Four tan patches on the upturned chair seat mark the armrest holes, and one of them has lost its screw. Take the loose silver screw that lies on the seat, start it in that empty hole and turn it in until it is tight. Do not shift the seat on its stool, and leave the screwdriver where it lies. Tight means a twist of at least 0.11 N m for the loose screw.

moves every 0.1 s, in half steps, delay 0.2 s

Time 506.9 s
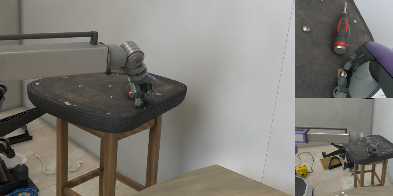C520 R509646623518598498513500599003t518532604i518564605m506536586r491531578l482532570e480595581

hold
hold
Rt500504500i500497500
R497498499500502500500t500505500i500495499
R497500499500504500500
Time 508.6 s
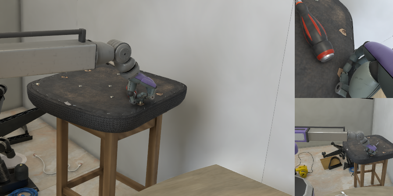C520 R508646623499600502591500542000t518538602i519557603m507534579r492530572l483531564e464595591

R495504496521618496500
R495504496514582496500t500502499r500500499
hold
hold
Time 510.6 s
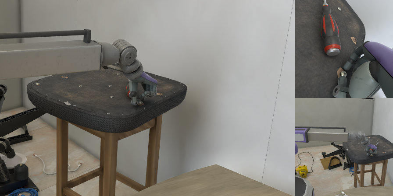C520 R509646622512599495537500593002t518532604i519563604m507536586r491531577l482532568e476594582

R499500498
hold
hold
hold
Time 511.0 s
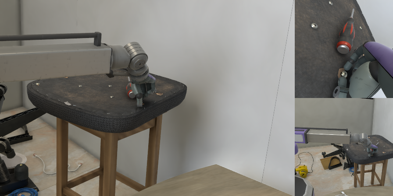C520 R509646623519598498508500600003t517532604i518563604m507536586r491531578l482532570e480595581

Rt500504500i500497500
R499500498501502502500t500505500i500496500
Ri500496500
R499500498500504500500t500503500i501495499
R499500498500510500500t500499499i500498499
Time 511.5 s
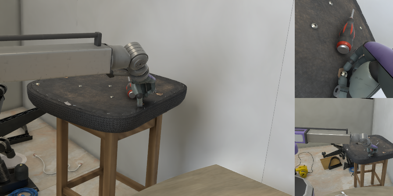C520 R509646623518598499509500600000t517536604i519560604m507536586r491531578l482532570e480595581

R499500498499516503500t501501498i501497498m500500498r500499497l501500498
R499500498502528506500m500499497r500499496l501499497
R501498497504546509500t501504498i501496498m500498496r500499496l501499496
R499498496506578513500t500503499m500499496r500499496
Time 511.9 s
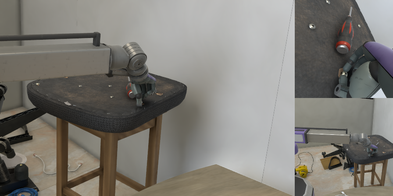C520 R509646623517599497517500599000t518536603i519559603m507536586r491531577l482532569e478595582

R499500496509606518500m500499496r500499496l501500498
R498502497514620517500l501500498
R497502495519626514500r500500497
R497502495521626510500t500502500i500497500
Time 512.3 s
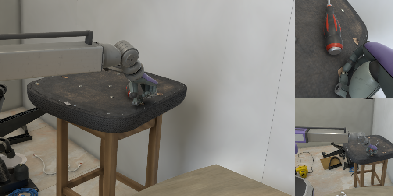C520 R508646622504600496566500575000t518537602i520557602m507534581r492530573l482531565e469595586

R497504495523626506500
R495504496524628501500t500502499l501500501
R494504499521620496500
R496504498514580496500
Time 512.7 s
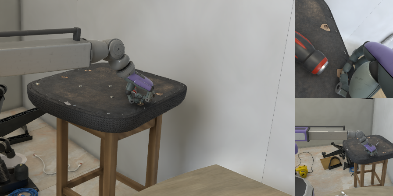C520 R508646622500599511600500500000t517538603i519557602m507534580r492530572l483531564e461595598

R499504498505536497500
hold
hold
hold
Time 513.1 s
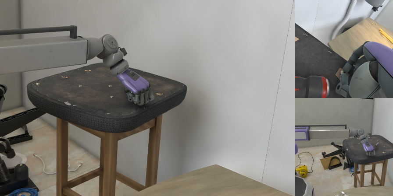C520 R508646623509598518589499455000t517538603i519557603m507534580r492530572l483531564e459596605

R499500498499496503500t500501499i500498499r500500499
R499498498499492503500t500500501i500499500r500500499l500500499
R499496498497486502500t500499500i500501500r499500500l499500500
R501496497494474502500r499500500l500500501
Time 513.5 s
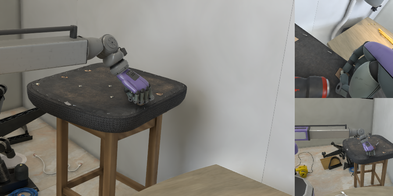C520 R508646623508598517590500457000t517538603i519557603m507534580r492530572l483531564e459596605

R502494499489450502500t500498500i500502500r500500501l501500501
R502494499485424503500t500498500r501500500l501500500
R502494499481398501500t500495501i499504501
R502494499479382497500t500496500i499504501m500501503r500501502l500501502
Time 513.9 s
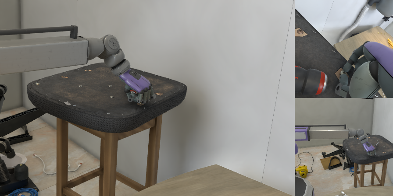C520 R508646622501599510600500495000t517536603i519559603m507534580r492530572l482531564e460595599

R502496499478376493500t500497500i499504501r499501503
R503498501481374489500m500501503l500501504
R501500502484374484500i500501501m499501503r499501503
R501500502488376482500t500500501m499501503
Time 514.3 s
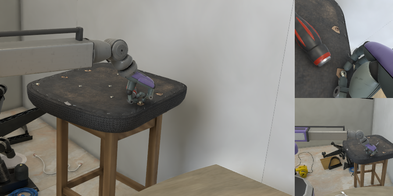C520 R508646622502600497578501562002t517532603i518563604m507535583r491531575l482532566e468594588

R499500503492394481500m500501503r500500502l500501502
R500502500497416485500m500501502l500501502
R498500501499448491500
R499500498
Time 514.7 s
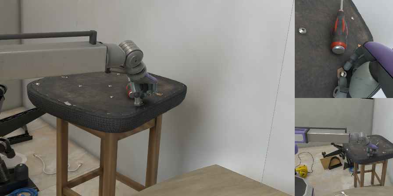C520 R509646623517598497517500599003t517532604i518564605m506536586r491531578l482532569e478594582

Rl500500501
R499498498501500502500
hold
Rl500500501
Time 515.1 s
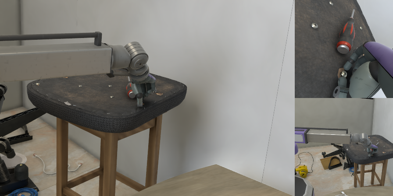C520 R509646623519598498508500600003t517532604i518564605m506536586r491531578l482533570e480595581

Rt500504500i500497500
R497500499500502500500t500505500i500495499
R499500498500504500500
R499500498500504500500i501495499
